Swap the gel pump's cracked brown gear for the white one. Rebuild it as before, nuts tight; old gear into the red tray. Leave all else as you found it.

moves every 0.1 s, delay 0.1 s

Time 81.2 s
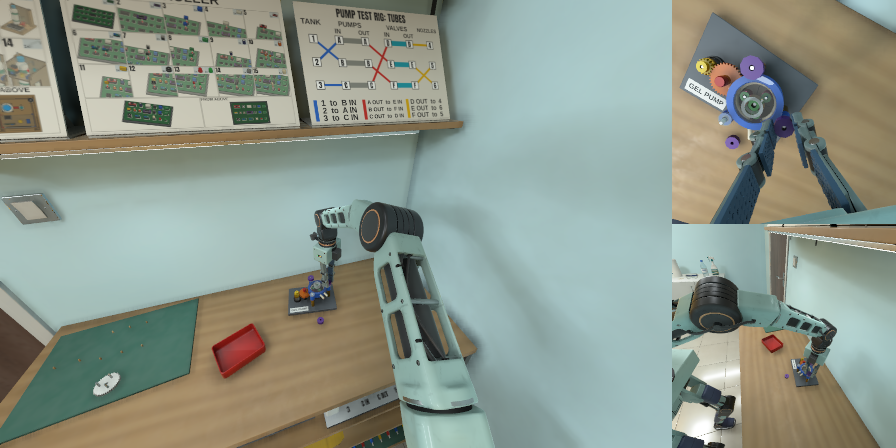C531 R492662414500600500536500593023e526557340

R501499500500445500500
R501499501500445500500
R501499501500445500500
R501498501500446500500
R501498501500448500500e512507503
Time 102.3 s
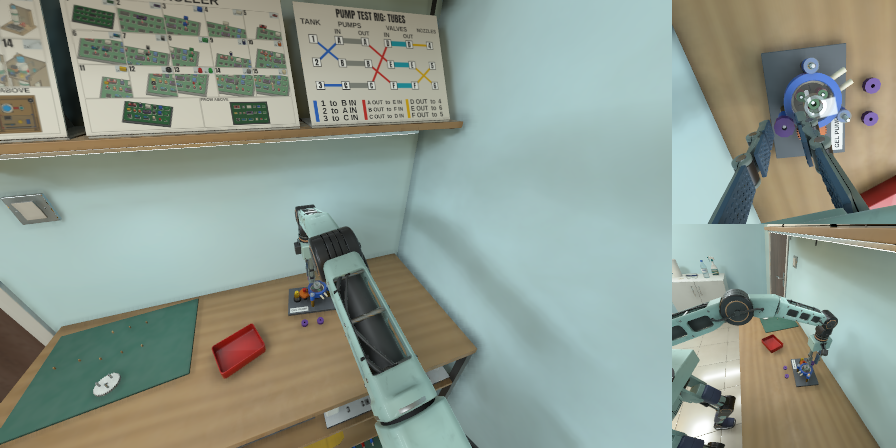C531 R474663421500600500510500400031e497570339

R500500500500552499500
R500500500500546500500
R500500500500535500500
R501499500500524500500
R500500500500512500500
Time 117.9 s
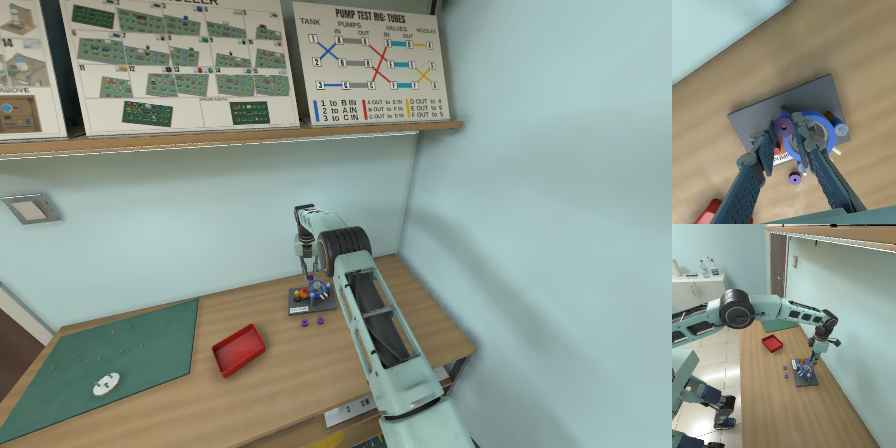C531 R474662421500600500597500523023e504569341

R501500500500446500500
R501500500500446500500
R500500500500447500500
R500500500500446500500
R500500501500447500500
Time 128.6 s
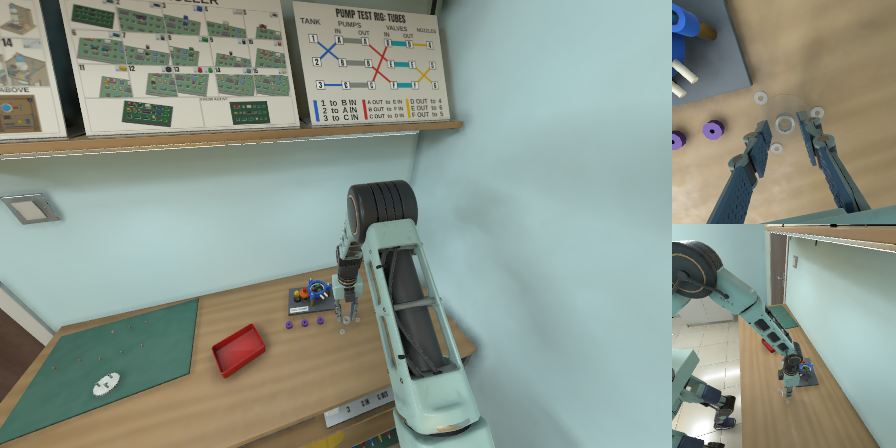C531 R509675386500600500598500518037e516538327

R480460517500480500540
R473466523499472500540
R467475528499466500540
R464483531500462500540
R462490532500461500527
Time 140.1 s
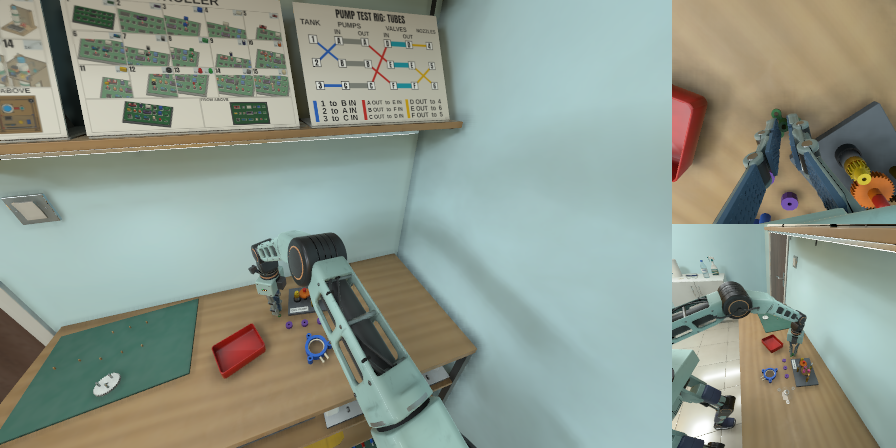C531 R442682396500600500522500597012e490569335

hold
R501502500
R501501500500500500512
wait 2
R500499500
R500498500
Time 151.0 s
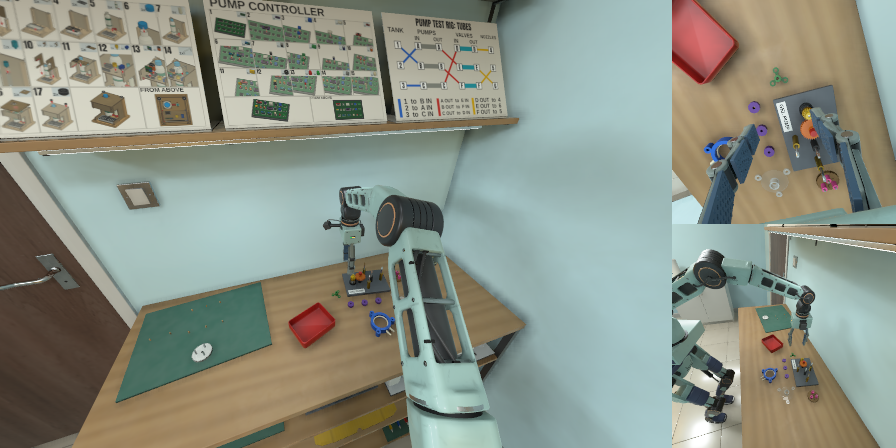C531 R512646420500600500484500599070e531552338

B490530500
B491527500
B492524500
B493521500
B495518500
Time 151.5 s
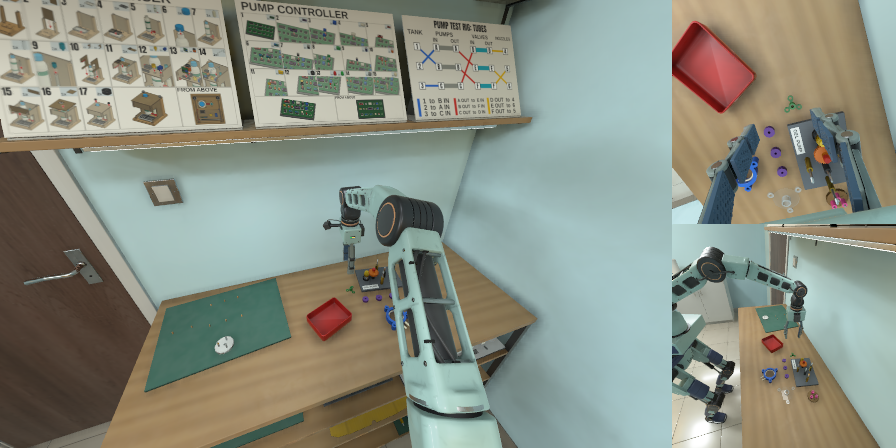C531 R512646420500600500484500599070e531552338

B496514500
B497510500
B497506500
hold
hold
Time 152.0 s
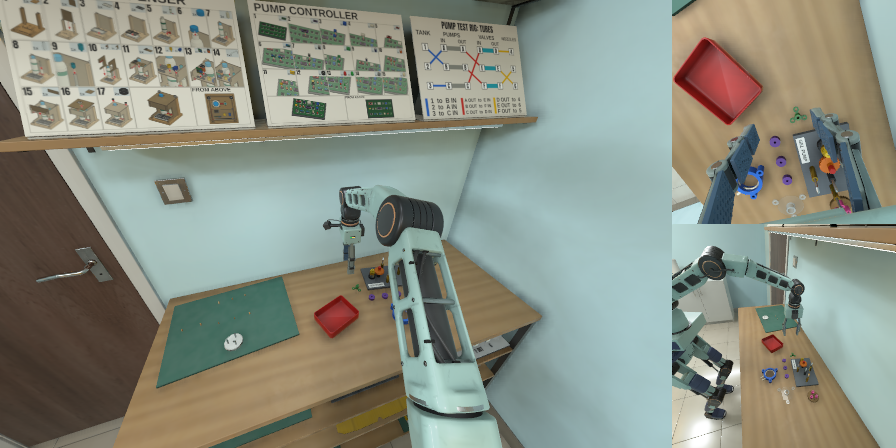C531 R513645420500600500484500599070e531552338

hold
hold
hold
R490502494500502500500
R479504488500505500500
R466505481500508500500
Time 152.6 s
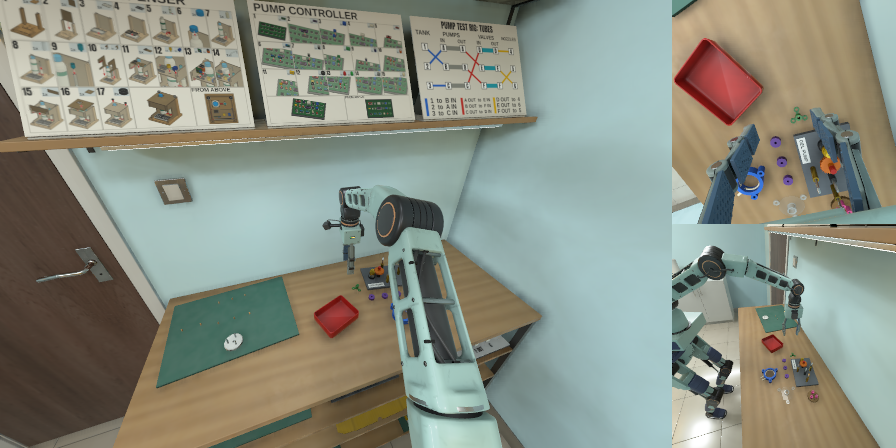C531 R509646418500600500486500599070e529550337

R459507477500510500500
R455508474500510499500
R453508473500510500500
R453508473500511500500
R454508473500511500500
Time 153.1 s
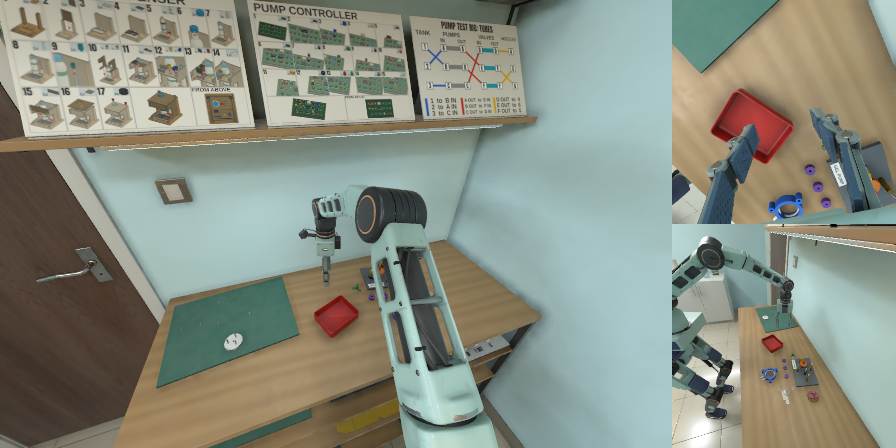C531 R486650406500600500505500600070e517544331

R453509473500511500500
R453509473500511500500
R453508473500511500500
R454508474499510500500
R453508474499510501500
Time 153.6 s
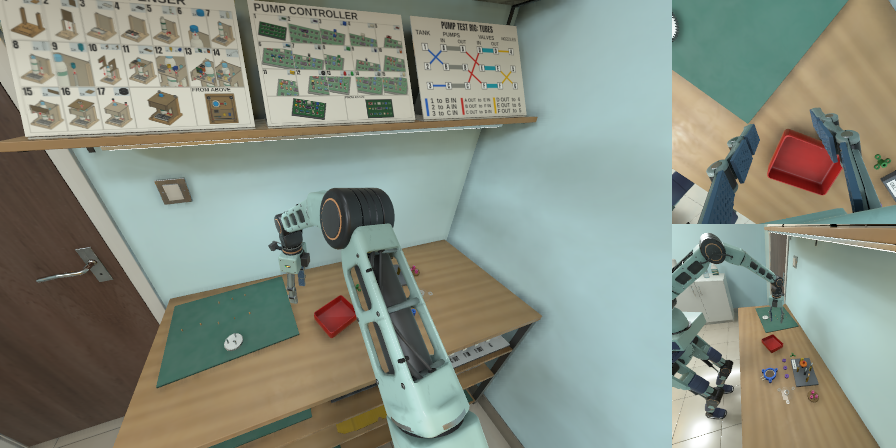C531 R461655391501600500526499597070e502543327

R452508473500511501500
R453508472500511500500
R453509473500510500500
R453509474500510500500
R453508474500511500500
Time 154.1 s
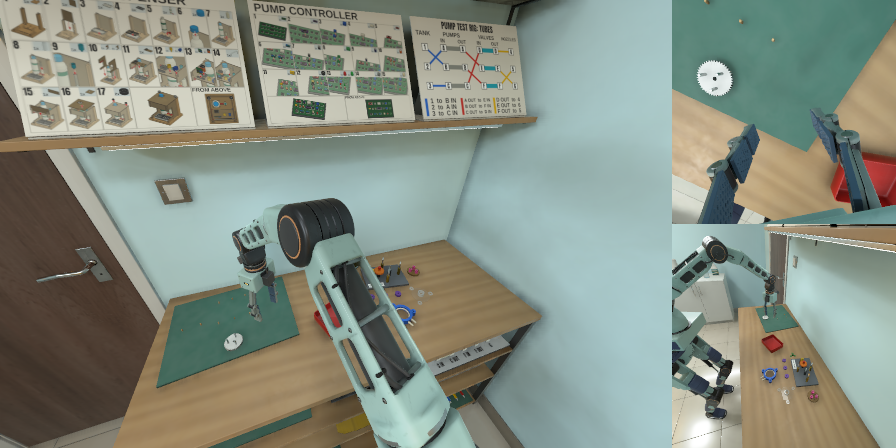C531 R435659377500600500544500590070e486548321

R454508474500511501500
R456510475500510501500
R467516481500507500500
R479522488500505500500
R490520495
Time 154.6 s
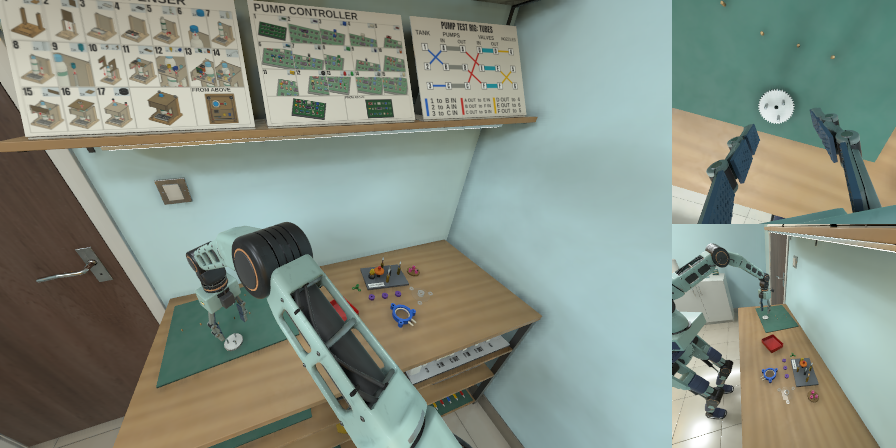C531 R413666365501600500559500581070e473557316

R497514498
R500507500
hold
R500501501
hold
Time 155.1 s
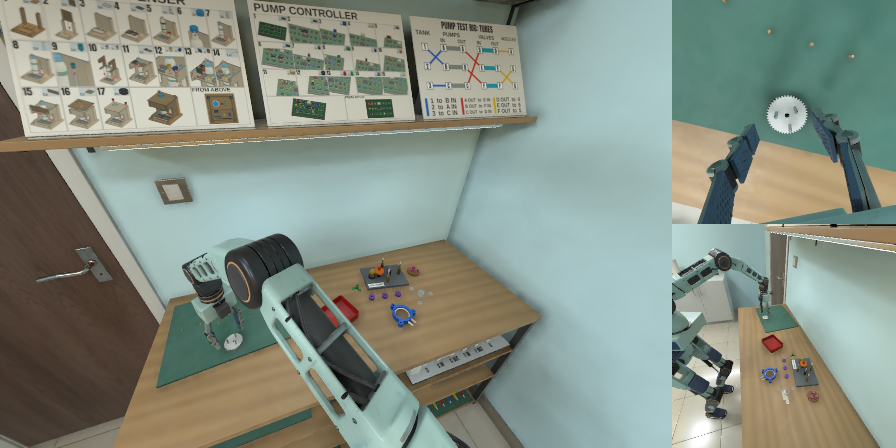C531 R411672364500600500560500580070e472559317

hold
hold
R502505501500503500500
R503511502500505500500
R502516502
R500517501
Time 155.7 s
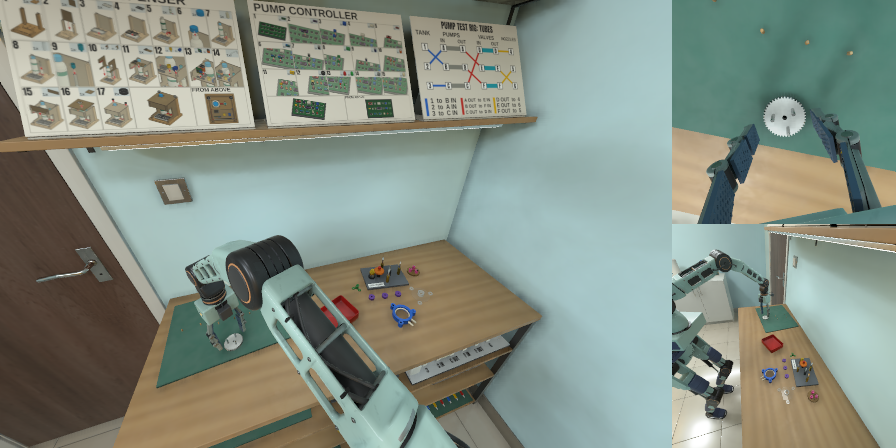C531 R412676364500600499564500577070e471561317

R500515500
R500510500
hold
R500501500
R500500500501500500460
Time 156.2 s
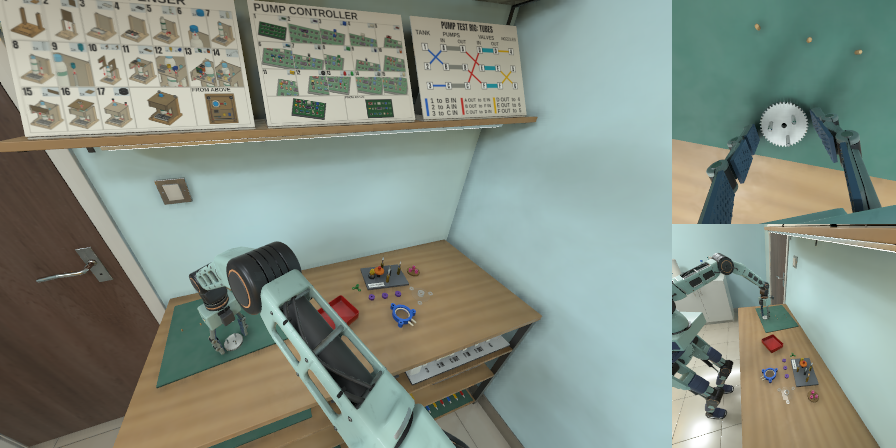C531 R412680364500600500564500577070e470564318

R500500500500500500460
R500500500500500500460
hold
hold
hold
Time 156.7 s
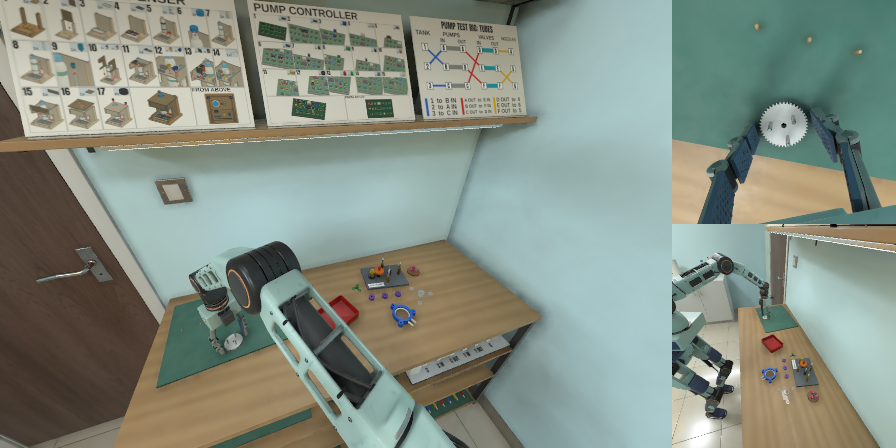C531 R412680365500600500564500577069e470564318

hold
R500500500500500500460
R500500500500500500490
R500500500500500500490
R500500500500500500490
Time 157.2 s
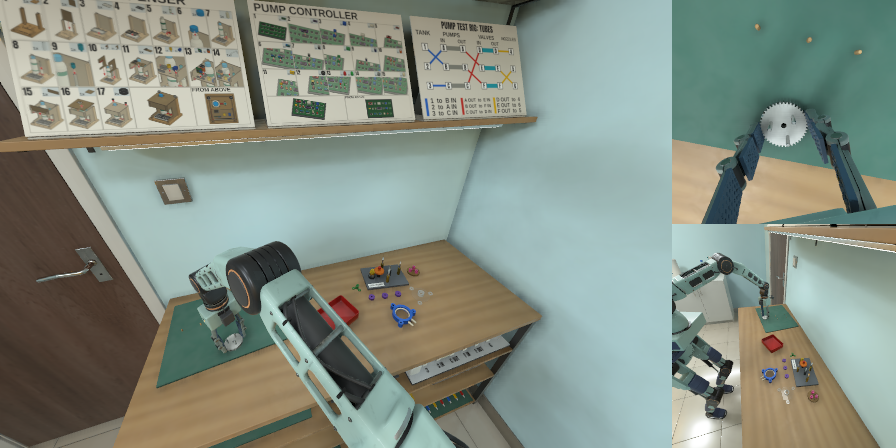C531 R412680364500600500564500577055e470564318

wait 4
R500489500
R500477500
R500464500
R500458499
R500453500
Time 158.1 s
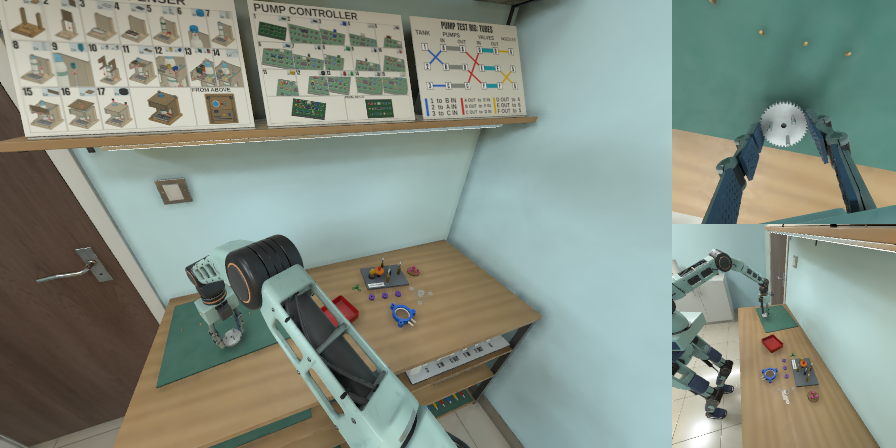C531 R412669365500600500564500577055e473556316

R500455500
R500461500
R499468500
R499477500
R500486500
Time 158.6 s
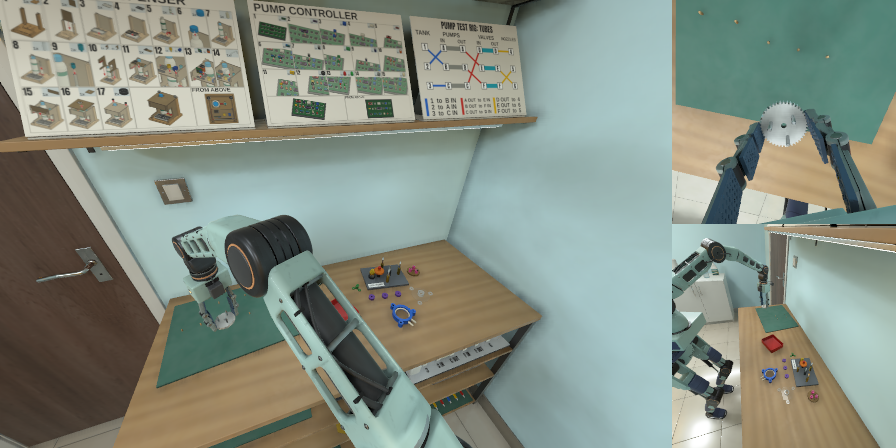C531 R412648365500600500564500577055e476548313

R500494500
R500498500
hold
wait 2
B501498500
B502494500
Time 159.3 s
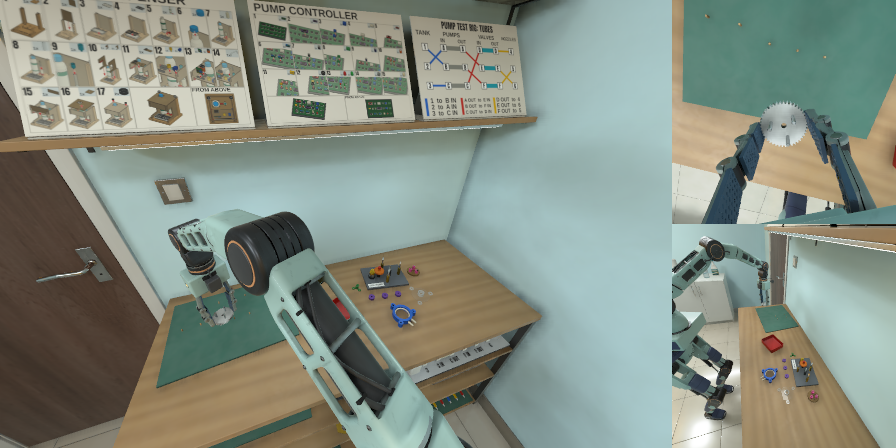C531 R412645364500600500564500577055e477547312

B503490500
B504487500
B506483500
B507479500
B508476500
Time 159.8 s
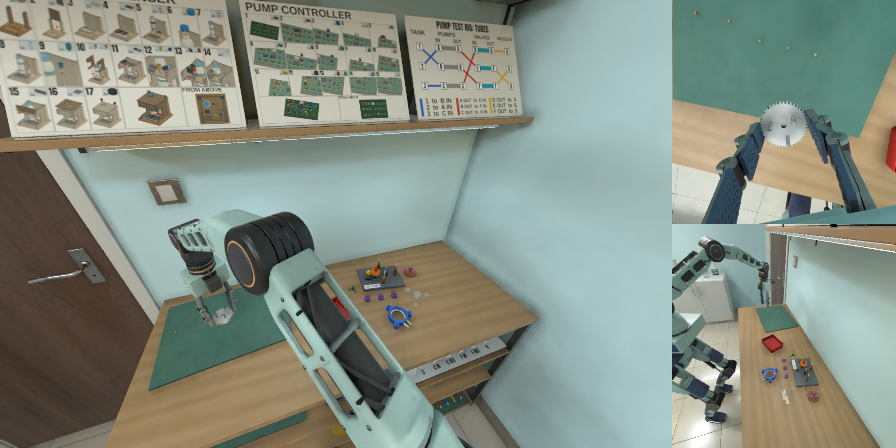C531 R412646364500600500564500577055e478547313

B509473499
B510471499
B510468500
B511466500
B512464500
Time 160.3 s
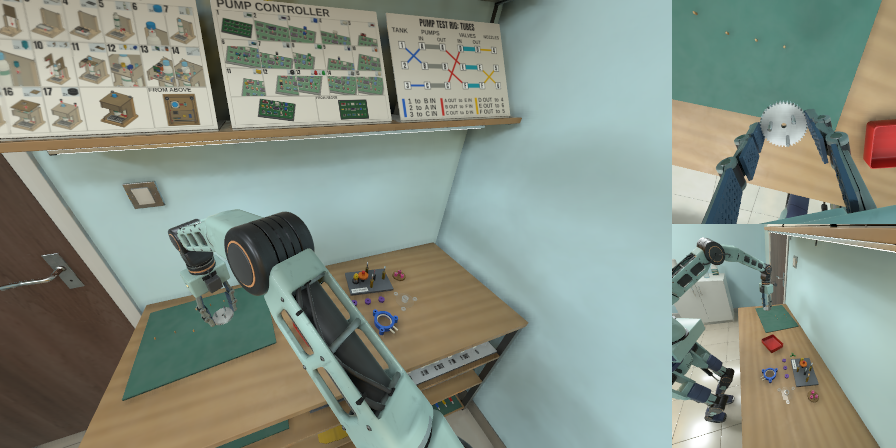C531 R412646364500600500564500577055e479547313

B513463500
B512462500
B512462499
B513462499
B513462500
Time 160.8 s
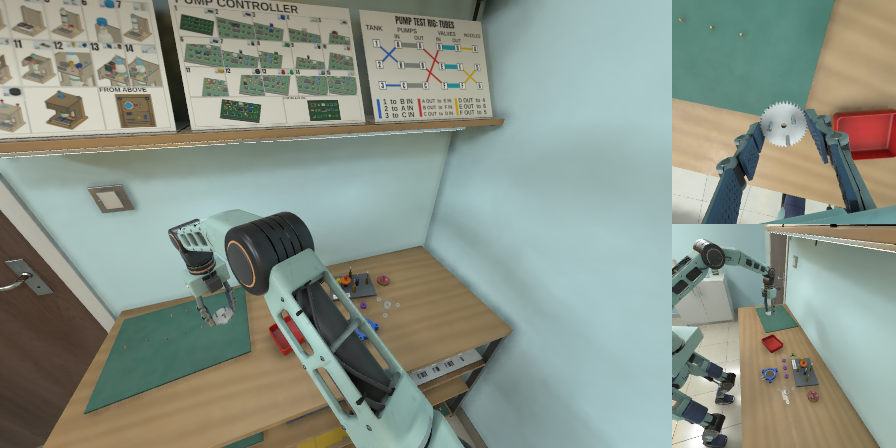C531 R412645364500600500564500577055e479547313

B513462500
B512463500
B511465499
B511467499
B510470500
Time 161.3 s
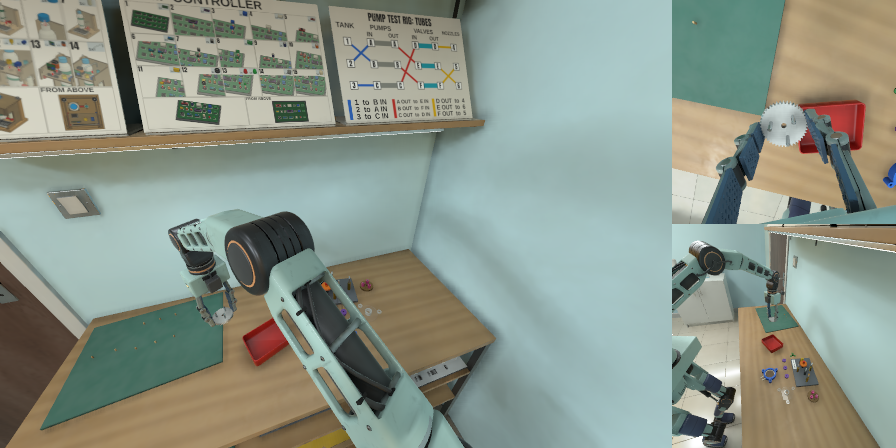C531 R412645364500600500564500577055e478547313

B509472500
B508475500
B508478500
B507481500
B505485500
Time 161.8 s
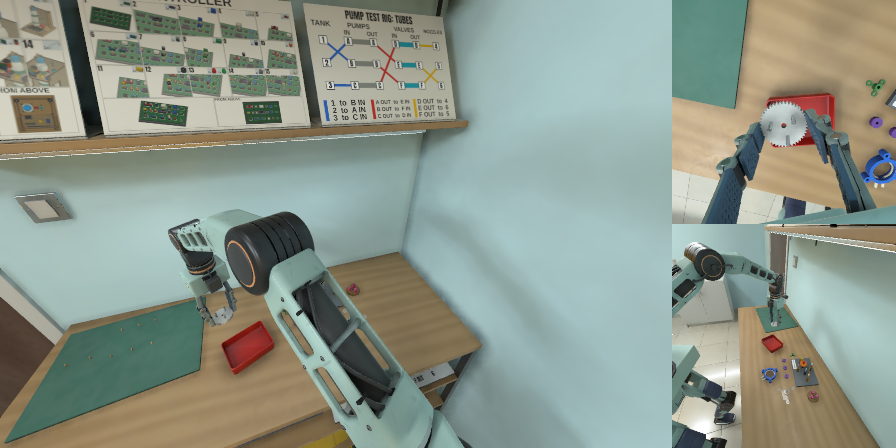C531 R412645364500600500564500577055e478547313

B503489500
B502492500
hold
hold
hold
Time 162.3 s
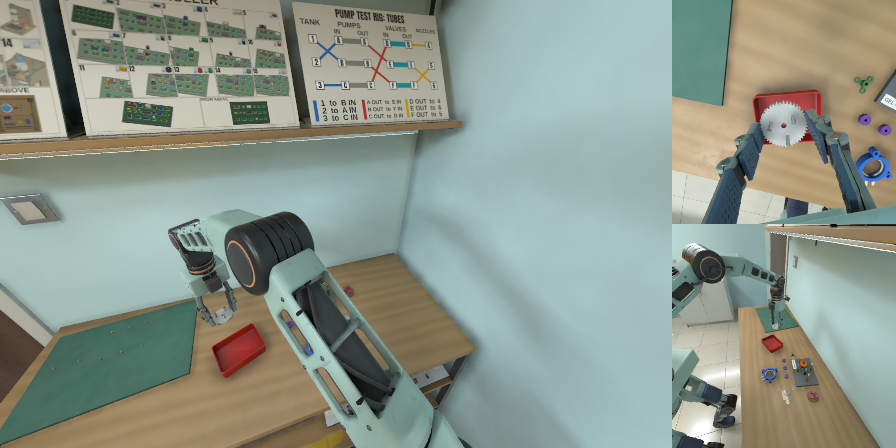C531 R412645364500600500564500577055e476547312

hold
hold
hold
R508501506500508500500
R518501513500517500500
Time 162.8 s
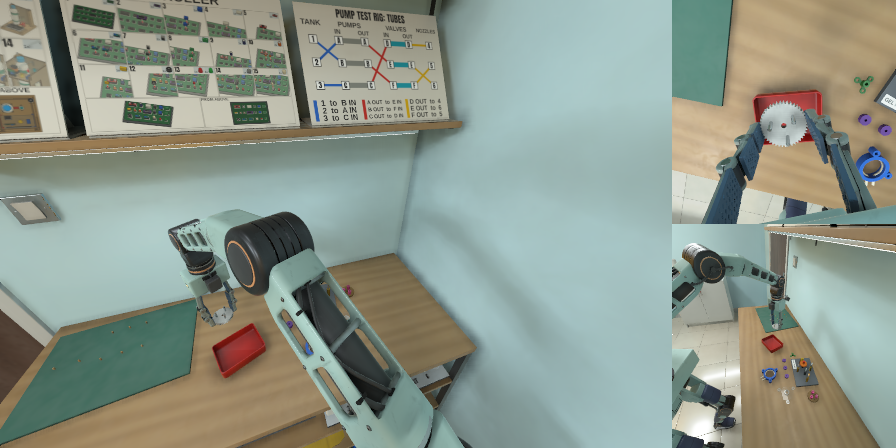C531 R413646365501600500567499574055e477547312

R529502520500527501500
R536502526500534500500
R539503528500537500500
R541503529500539500500
R542503529500539500500
